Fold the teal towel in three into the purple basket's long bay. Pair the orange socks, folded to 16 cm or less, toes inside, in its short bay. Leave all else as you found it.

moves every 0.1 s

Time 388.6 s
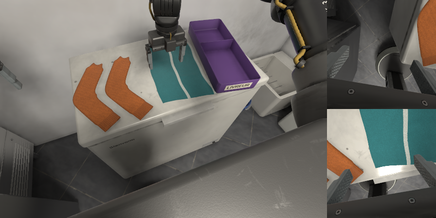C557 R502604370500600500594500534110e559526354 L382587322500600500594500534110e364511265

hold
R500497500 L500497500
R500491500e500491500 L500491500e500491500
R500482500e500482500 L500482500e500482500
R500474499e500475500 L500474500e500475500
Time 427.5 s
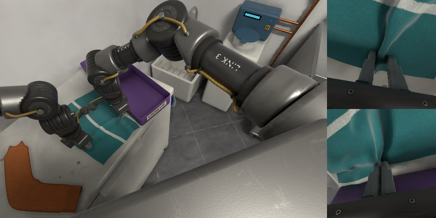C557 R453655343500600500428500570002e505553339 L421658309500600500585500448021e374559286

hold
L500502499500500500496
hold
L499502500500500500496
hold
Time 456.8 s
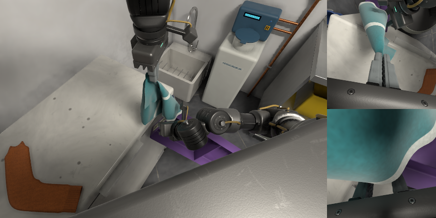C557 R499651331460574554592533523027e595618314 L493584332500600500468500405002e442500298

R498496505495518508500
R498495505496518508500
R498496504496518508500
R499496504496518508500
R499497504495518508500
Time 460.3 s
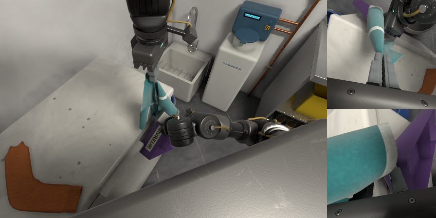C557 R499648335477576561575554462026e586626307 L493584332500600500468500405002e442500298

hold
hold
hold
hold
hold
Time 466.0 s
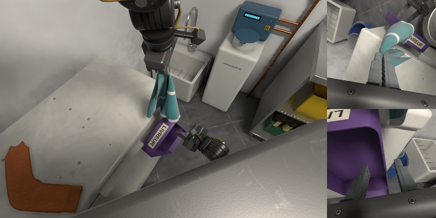C557 R519672338446547570552454572044e609628254 L502586342513596526470529409002e438503300

R502514511496503504500 L499499500
R499513512496502503500
R497512513497502502500
R494511513
R492510512
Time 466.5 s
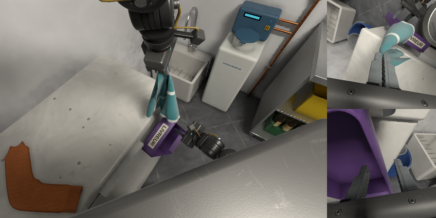C557 R518679344447548569557459572044e606631258 L502586342513596526470529409002e438503300

R490509512
R490508512500500501500
R491508512
R492508510
R494505507
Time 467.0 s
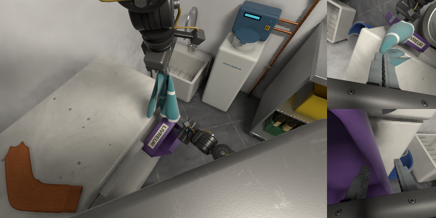C557 R514683350446548569557460572044e600634263 L502586342513596526470529409002e438503300

hold
hold
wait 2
R500500499500500500460
R500500499500500500460
R500500499500500500460
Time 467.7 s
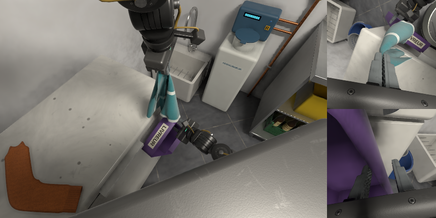C557 R513683350446548569557460572030e599634264 L502586342513596526470529409002e438503300

R500499500500500500470
hold
hold
hold
hold
hold
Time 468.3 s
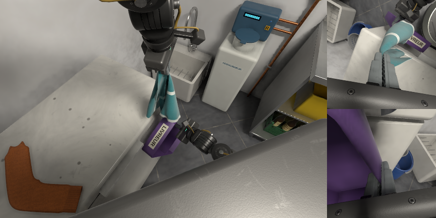C557 R513683350446548569557460572003e599634264 L502586342513596526470529409002e438503300

hold
hold
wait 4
R501500499 L500500499
R503500498 L498505497
R505500496 L496511495
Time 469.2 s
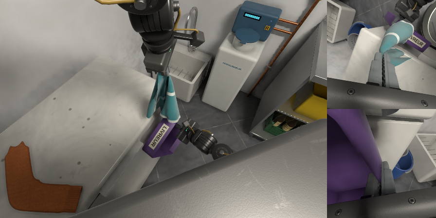C557 R514683350446548569557460572003e600634264 L502587341513596526470529409002e438503300

R507500495 L494516494
R507499494 L493518493501500499500
R507498495 L494519492
R507498495 L494519492
R508498495 L494519492e497509504
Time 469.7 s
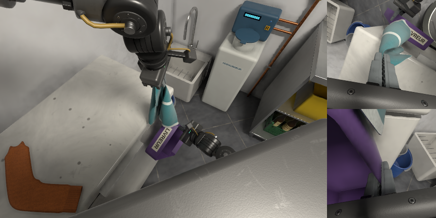C557 R518683347447548569557460572003e603632262 L499596338514595527470530409002e434508303

R508499494500500500500 L494519493e497507503
R508499495 L494518493e497509504
R506499495 L495515494e497510504
R504499497 L496509496
hold
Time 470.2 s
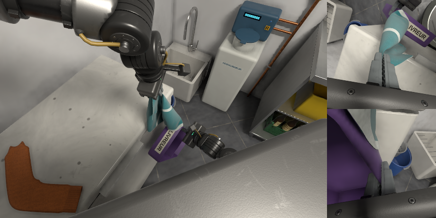C557 R521683345447549569557459572003e606631260 L496603335514595527470530409002e432512304

L500500499
hold
hold
hold
hold
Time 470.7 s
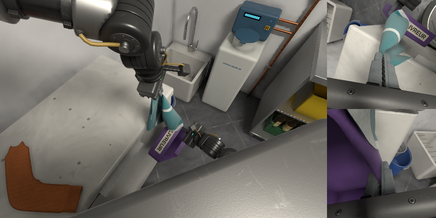C557 R521683346447549569557459572003e606631260 L496603335514595527470530409002e432512304

R499498499
hold
hold
hold
hold
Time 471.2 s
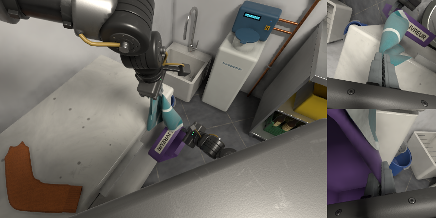C557 R521683345447549569557459572003e606631260 L497603335514595527470530409002e432512304

hold
hold
hold
hold
hold
R500498499
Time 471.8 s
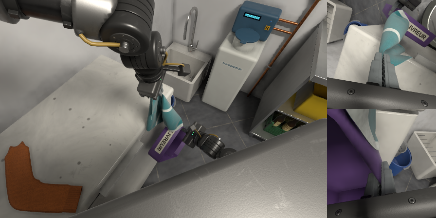C557 R521683345447549569557459572003e606631260 L497603335514595527470530409002e432512304

R500494499e501494501 L500495500e501494500
R500487500e501487501 L500488500e501487500
R500478500e501480501 L500479500e501479500
R500472499e502476500 L499473499e500475499
R500468499e503475500 L499469499e499473498
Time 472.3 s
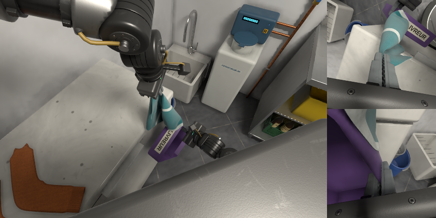C557 R521682345447549569556460572003e606632260 L496602335514595527470530409002e432513304

R500471499e502476500 L500472499e500475499
R500475500e501477500 L500477499e501478500
R500478500e500477500 L500479500e501478501
R500476500e500477500 L500477500e500477500
R499477499500500501500e500477500 L500478499e501478500
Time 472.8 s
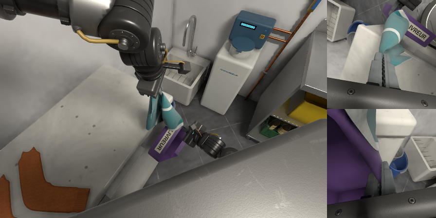C557 R521681345447549569557460572003e607631260 L497601335514595527470530409002e432512304

R499476499e500477500 L500477499e501477500
R500477499e500477500 L500477499e501478500
R500478500e500478500 L500479500e500479501
R500484500e498479500 L499485500e501483502
R500491500e497487500 L499492500
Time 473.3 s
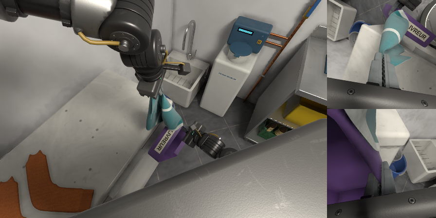C557 R521682345447548569557460572003e606630260 L496603335514595527470530409002e432511304

Re499495500
R500499499
hold
hold
hold
hold
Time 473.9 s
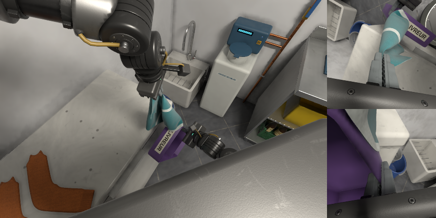C557 R521683345447548569557460572003e606630260 L496603335514595527470530409002e432512304

R500490504501495497500 L497493499499497499500
R501482509502491494500 L494487499498493498500
R501474514503487492500 L491482499497491498500
R500472514504485492500 L490481499497490498500
R501471515504484491500 L488481498497490497500
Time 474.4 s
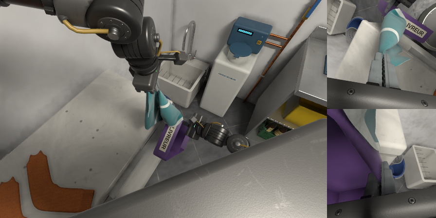C557 R521675349442553562540453578003e613625271 L493597335514596525481527406002e429509303

R501471514505483491500 L486482496497489497500
R500470513505484490500 L480486494496489497500
R499469510506485490500 L475490491496488497500
R499469509506487490500 L471493489496488497500
R499470508506487491500 L469495487496488497500
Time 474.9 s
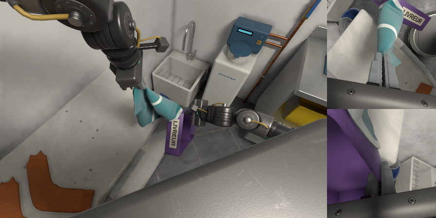C557 R521659356437560549508441581003e621614289 L482591331514597522503522402002e418506299

R498471507506487490500 L468498487496488497500e469499491
R497472505506487490500 L469502487496488497500e470501491
R496472504507487490500 L470505487496488497500e471504491
R495474503507487491500 L470508487495488497500e471508492
R493475502508487491500 L471510487495488498500e472509492
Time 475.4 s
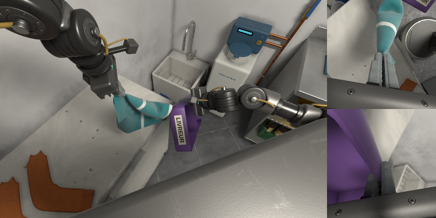C557 R520647358438566542480434573003e623605304 L467593325515597518523514404002e402508295

R492477501508488491500 L472513487496488498500e474511493
R492480500507489492500 L475517486496489498500e476514494
R491482500507489493500 L477520486497489498500e478515495
R490485499507489493500 L479522487497490498500e481518496
R490486499507489493500 L480523488497490498500e481519496
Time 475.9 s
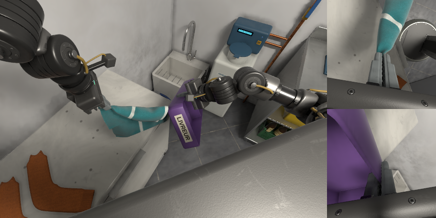C557 R515639358439569539458431559003e619600314 L456602319515598515541508409002e391514292

R489487498506489493500 L481524488496491498500e482519496
R488488498506490493500 L482526489497491498500e484519496
R488489498506490493500 L484528490497491499500
R488491498506490494500 L487529491497491499500
R488492497506490495500 L489529493497492499500
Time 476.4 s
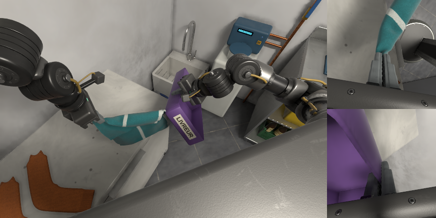C557 R510634357440572535442431544003e612597323 L448616314516598512555501416002e383524291

R488494497506491494500 L490531493497492499500
R488494497505491494500 L490531494498492499500
R488494498505491494500 L490530494498492499500
R488495497505492495500 L491528494498493499500
R490495498505493496500 L493524494498494499500
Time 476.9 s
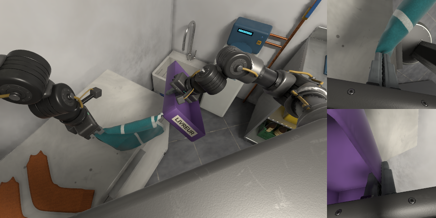C557 R504632356442575532431434529003e604596330 L444630311516598510564497424002e379537290

R494496498503496497500 L496514496
R499498499502498498500 L499505498
hold
hold
R501498500
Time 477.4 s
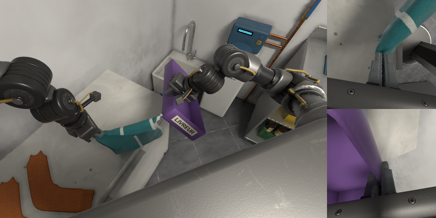C557 R503631355442575531429435526003e601596331 L443633311516598510566497425002e377541290

hold
hold
hold
hold
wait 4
L499500499
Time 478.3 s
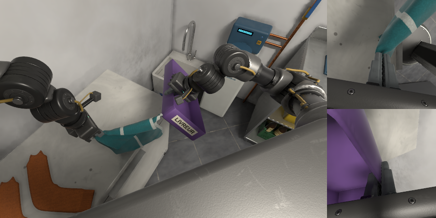C557 R503631356442576531429435526003e602596332 L443633311516598510566496425002e378541290

L497500499
L495500498
L494500497
L494501497
L494501497
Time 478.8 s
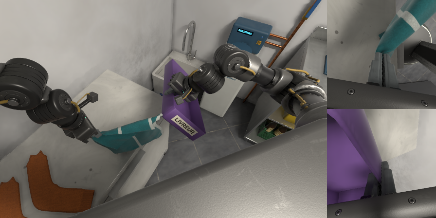C557 R503631356442575531429435526003e602596332 L441633310516598510566496425002e376541288

L494500497
L494500497e496498496
L494500497e496498496
L493501497e496498496
L493500497
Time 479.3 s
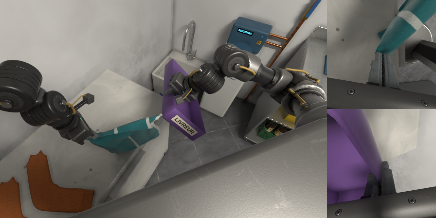C557 R503631356442575531429435526003e601596332 L438634309516598510566496425002e373541286

L493500498
L494501497
L493501497
L493501497
L493500497
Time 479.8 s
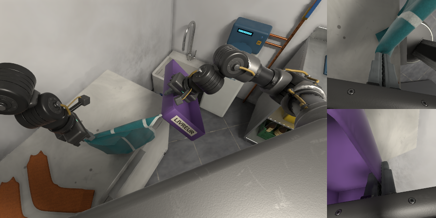C557 R503632356443576532429435527003e601596331 L435634308517598510566496425002e371541283

L493500497
L493501497
L493501497
L492501497
L492501497
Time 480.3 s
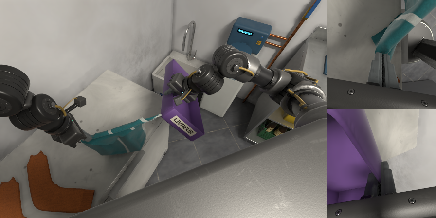C557 R503632356443575533429435527003e601596332 L432634307517598510566496425002e368541281

L492501497
R500499499501500499500 L501499500500500500500
hold
R501498499501498500500 L502500500
hold
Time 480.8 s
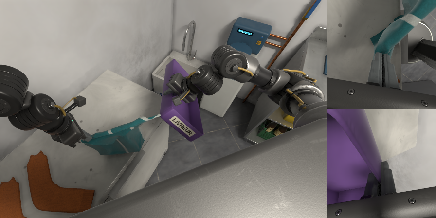C557 R502632356443575534429435528003e600596332 L433634307518598510566496425002e368542280

hold
hold
hold
hold
hold
hold
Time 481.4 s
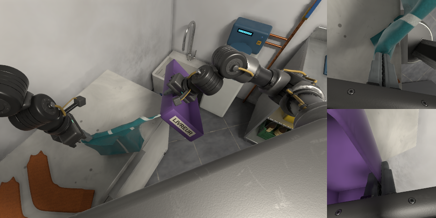C557 R502632356443575534430435528003e600597332 L433634307518598510566496425002e368542280

hold
hold
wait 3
R494499498503493497500e495493508 L502493495500499502500
R487498496505488494500e486487516 L505485490501498502500
R480498494507484491500e479480524 L508478487
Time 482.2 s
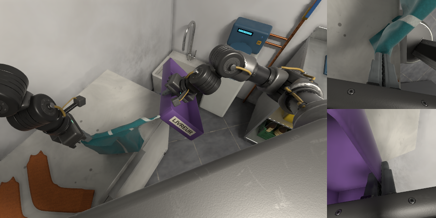C557 R500632355443576532426436521003e598595334 L434631306517598511567497425002e368539281

R478498494508483490500e474480524 L509476486502498501500
R475499493509483490500e470479524 L509475486502498500500
R474501493509483490500e467477524 L508475486502498499500
R472503493510484490500e464479523 L505475486502498499500
R472504494510485490500e462487518 L503477486502498499500
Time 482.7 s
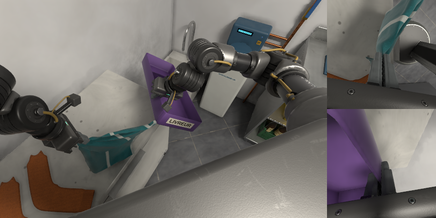C557 R489632352447580526416446493003e584585345 L437621300517598515569499427002e370529281

R477503495508489492500e468491513 L501483489
R483502496506492495500e477492508 L501488493500499498500
R488502497505494496500e484490507 L506493494500501498500e507480497
R490501497505494496500e485492506 L510495493500502498500e527447501
R490501498505495496500e484494504 L504493496500500500500e548416498
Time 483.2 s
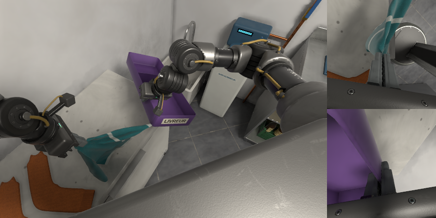C557 R480634350451583526414457474003e572581349 L439614296519597516569499428002e374517280

R486503497507492495500e477498503 L497488500501498500500e553415491
R479506495509490493500e468499503 L496485503502497499500e547435487
R472508494510487492500e461493505 L498486504502497498500e528461488
R468509494511487491500e458486506 L497488505502498497500
R468510496512487491500e459490503 L496491507502498497500
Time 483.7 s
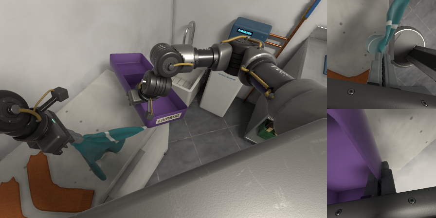C557 R468638348455585527417471453003e556578351 L439608296519596519572499430002e390489275

R470511497513487491500e459495498 L497494510502498498500e487505494
R472512497513487491500e461500495 L497498512502498498500e485511496
R473511498513487492500e461499494 L497501513502499498500e484514498
R474510498513489493500 L496502513502499498500e486514498
R477508498512490493500 L496501512502498499500e486514499
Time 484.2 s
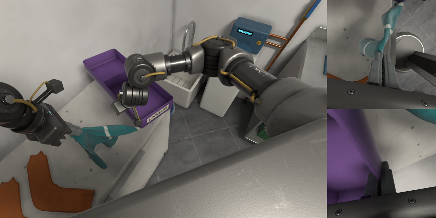C557 R454644347460585534428493431003e537577349 L437607302523595523573499432002e384493272

R484505498509494495500 L496501508
R493502499
hold
L503499499500500500500
R502498501502500501500
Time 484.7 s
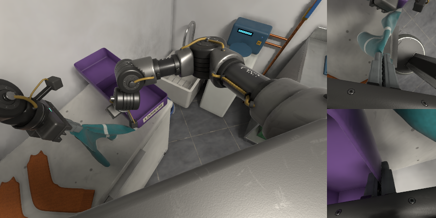C557 R450646346462585537431501427003e532577347 L436608304523594524574499433002e382496272

R500498500
hold
hold
hold
hold
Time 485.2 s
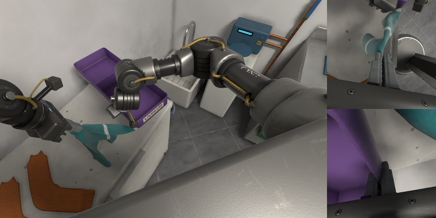C557 R450646346462585537431501427003e532577347 L436608304523594524574499433002e381496272

hold
hold
hold
hold
hold
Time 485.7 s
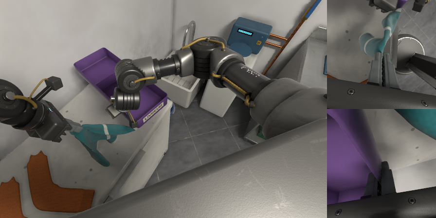C557 R450646346462585537431500427003e532577347 L436608304523594524574499433002e381496272

hold
hold
hold
hold
hold
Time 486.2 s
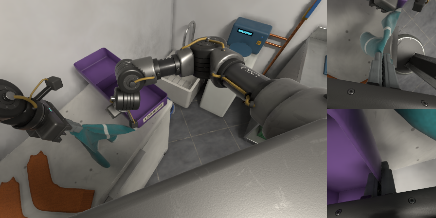C557 R450646346462585537431500427003e532577347 L436608304523594524574499433002e381496272

hold
hold
hold
hold
hold
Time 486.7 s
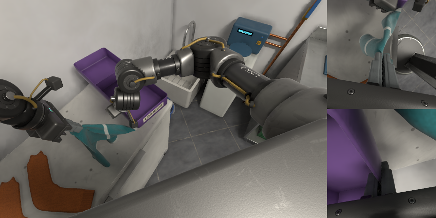C557 R450646346462585537431500427003e532577347 L436608304523594524574499433002e381496272

hold
hold
hold
R500502500e501503500 L500503500e500503500
R500508500e501509500 L500509500e500510500
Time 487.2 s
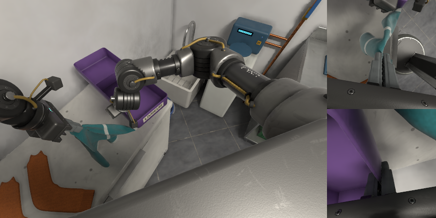C557 R450646346462585537431500427003e532577347 L436608304523594524574499433002e381496272

R501517500e501517500 L500518499e500518501
R500523500e501523500 L500524500e500524502
R500525500e501525500 L500526500e500526503
R500523500e501524500 L500524500e500524502
R500521500e501522500 L500522499e500522501
